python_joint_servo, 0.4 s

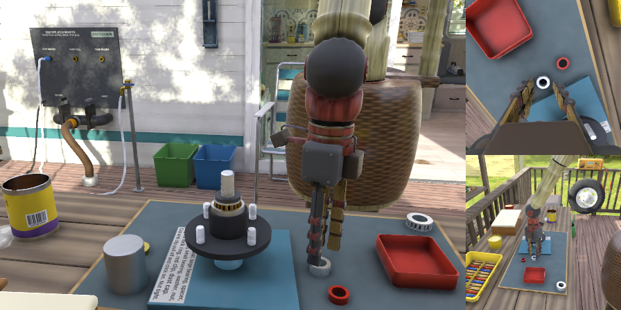R joints 4 29 38 84 0 28 -79, 599 -38 61, 0 0 -100, 96 -27 0, 45. Torso joints 265. Camera 1137 -26 400, -90 -27 -34, -28 96 -1
arm.servo_j([0.069, 0.504, 0.669, 1.470, 0.003, 0.491, -1.372])
arm.gripper.move(0.045)
torso.move(0.265)

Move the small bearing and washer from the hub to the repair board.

arm.servo_j([0.089, 0.396, 0.624, 1.517, 0.011, 0.598, -1.125])
arm.gripper.move(0.056)
